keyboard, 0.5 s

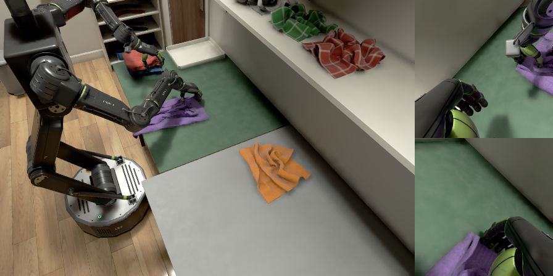R -90 979 1111, 1 100 1, 84 -1 54, 54, tips 15 12 125, 21 81 125, 4 81 125, -13 82 122, -27 84 109. L -277 856 1231, 9 100 2, -98 10 -16, 50, tips 15 -14 125, 21 -79 125, 4 -80 125, -12 -80 122, -27 -82 109. Base. Camera 1803, 0 76 65, 100 0 0

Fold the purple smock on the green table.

R> d1 r57 s8 i1 l1 x1 L> x1
